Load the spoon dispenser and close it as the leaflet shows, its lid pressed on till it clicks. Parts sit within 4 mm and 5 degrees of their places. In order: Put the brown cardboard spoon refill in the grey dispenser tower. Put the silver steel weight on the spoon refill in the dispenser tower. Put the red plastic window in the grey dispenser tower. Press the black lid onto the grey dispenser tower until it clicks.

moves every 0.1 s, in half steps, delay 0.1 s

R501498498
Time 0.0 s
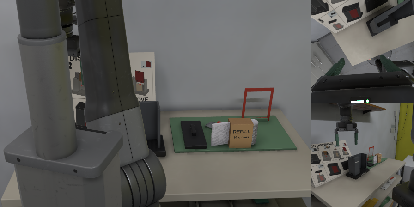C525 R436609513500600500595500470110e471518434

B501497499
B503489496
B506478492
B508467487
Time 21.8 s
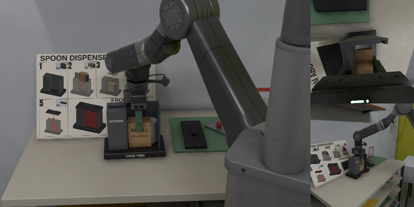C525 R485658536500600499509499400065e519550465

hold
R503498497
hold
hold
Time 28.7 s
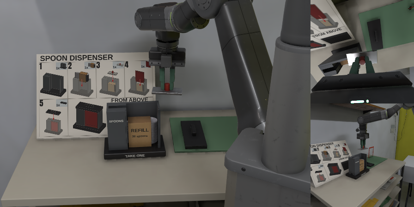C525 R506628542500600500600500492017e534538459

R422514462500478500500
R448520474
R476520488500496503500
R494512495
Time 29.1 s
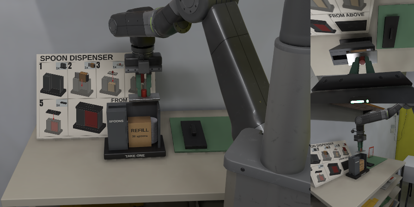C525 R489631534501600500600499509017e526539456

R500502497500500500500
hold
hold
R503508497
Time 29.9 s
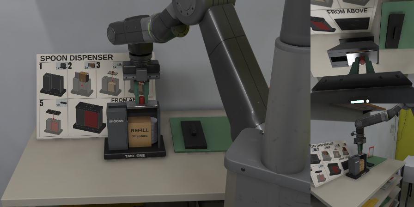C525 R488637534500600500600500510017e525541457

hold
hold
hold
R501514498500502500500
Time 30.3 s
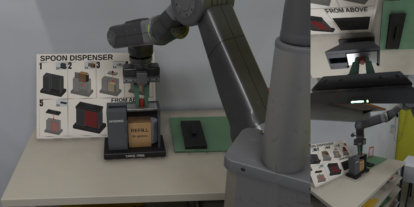C525 R488638534500600500600500510017e525541457

R501532498
R500538500
R500532500
R501524498
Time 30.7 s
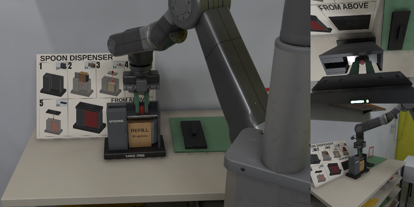C525 R488646534500600500600500509017e523543459

R503516497500500500514
R501506498500500500511
R501500498
hold
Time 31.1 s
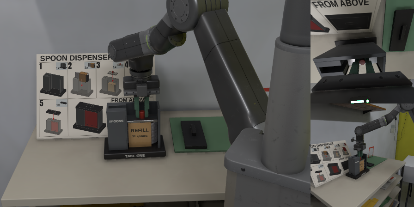C525 R488649534500600500600500509017e522545461

hold
hold
hold
hold
R501474498
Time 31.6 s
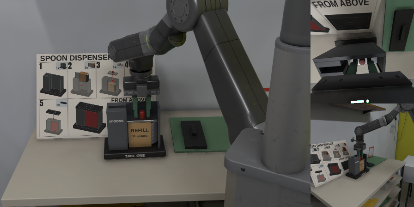C525 R488649534500600500600500509028e522545461

R501448498
R507422501500496500503
R517410504500490500500
R539418515500480500500
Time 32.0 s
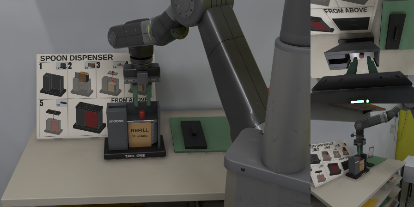C525 R489636535500600500599500511028e525542458

R561438524500470500495
R576460531500466500500
R582476533500464500500
R583486535500464500505
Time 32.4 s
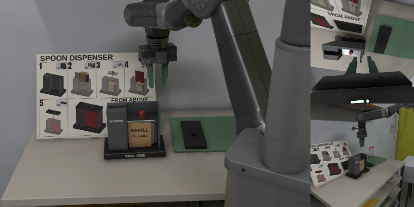C525 R503624541500600500594500533029e532537457

R585492536500464500500
R585498536500464500500
R586502535501464498500
R586506535501464498500
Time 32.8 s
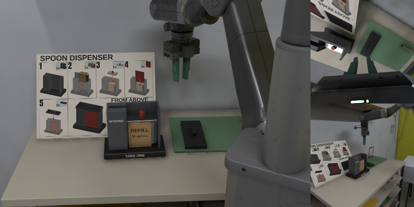C525 R522623549500600499581501558026e540538462

R583506535500464500500
R583508535500464500500
R586510535501464498500
R585512533501464498500
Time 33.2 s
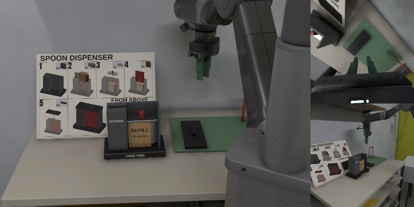C525 R541625558500600499562500579026e548541468

R583514535500464500500
R583514535502464501500
R585516533503464500500
R585516533501464498500
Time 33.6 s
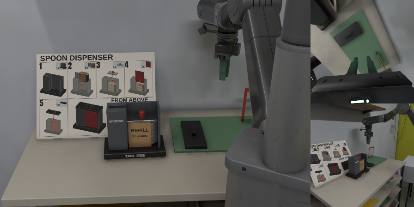C525 R560629566500600500538500593026e555546475

R582518533500464500500
R582520533500464500500
R583520532501464498500
R580522532503470500500
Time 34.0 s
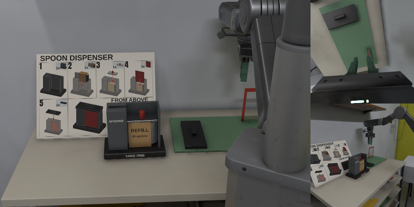C525 R578633574500600499510501599026e564554483

R575524530502478501500
R556524521500488500500
R532520512
R513508503501498498500
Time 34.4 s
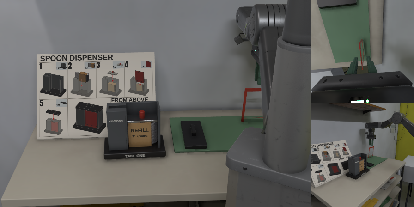C525 R592639580499600500496500600026e571563491

hold
hold
hold
R500512497
R498524496
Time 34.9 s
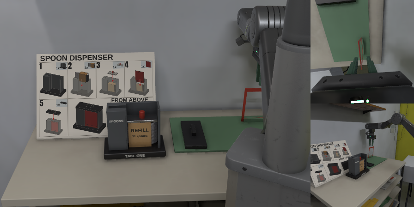C525 R593640581500600500495500600026e572565491

R498532496
R500534497
R500528497
R501518496
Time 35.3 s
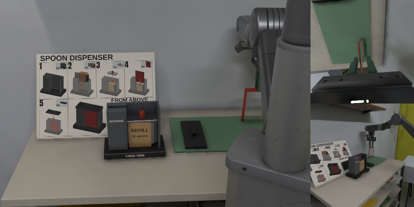C525 R593647580500600500495500600026e572566492

R501508496
R501502498
hold
R500498497500500500474
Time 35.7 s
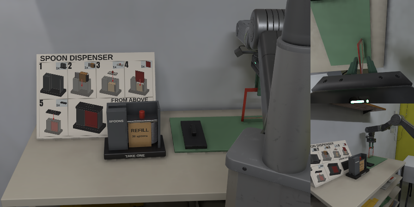C525 R593650580500600500495500600026e572567493

hold
hold
hold
hold
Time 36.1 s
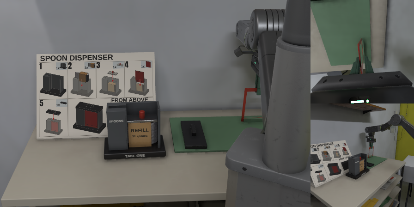C525 R593650580500600500495500600003e572567493

hold
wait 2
R503484497
R503470497
R500462497
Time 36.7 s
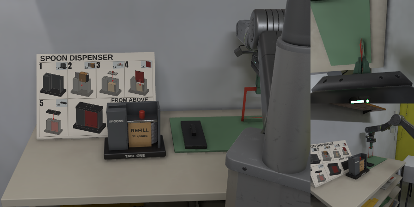C525 R593649580500600500495500600002e572567493

R500460497
R500466497
R501476496
R501488498
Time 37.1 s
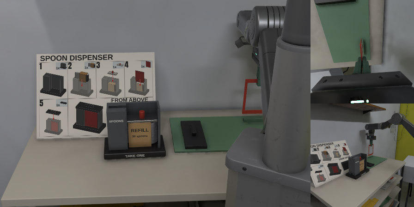C525 R593641580500600500495500600002e572565491

hold
hold
hold
R490480481
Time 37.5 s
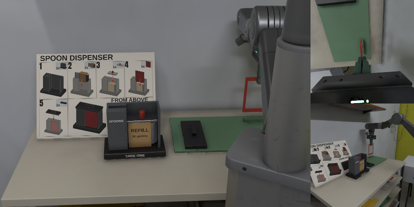C525 R593640581500600500495500600002e572565491

R477462465
R461448448
R447444436
R438442431500498500500
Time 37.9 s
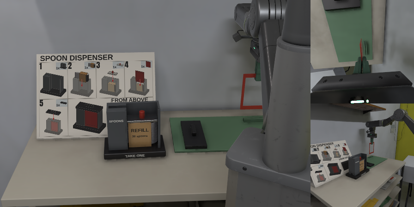C525 R588633574500600500495500600002e569555485

R432446431
R428452433
R426454436499498502500
R422456438
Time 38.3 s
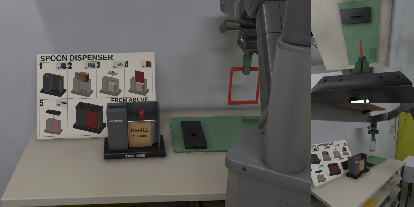C525 R573622559500600501495499600002e562540469

R417458440
R415462443
R412466446500498500500
R410470449
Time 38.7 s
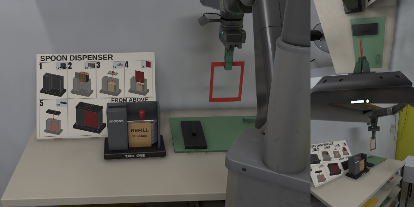C525 R554613546500600500494500600002e556531456

R407472452
R406474456499498502500
R403478459
R399484464
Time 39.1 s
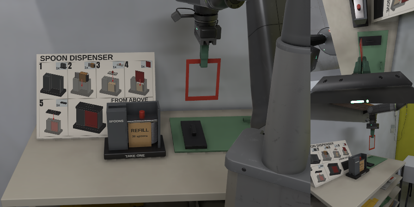C525 R536608537500600501493499600002e549527447

R398488468500498500500
R396494474
R396498480
R401506483
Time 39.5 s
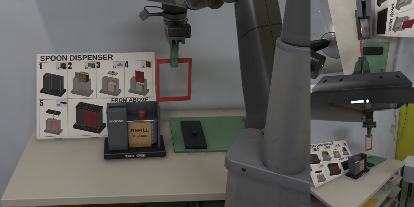C525 R513605530501600500491500600002e541527444

R410512488
R436514495
R463514497
R486508498
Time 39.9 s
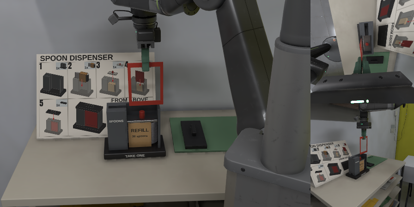C525 R491607527501600500491500600002e532531446

hold
hold
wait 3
R503498500
hold
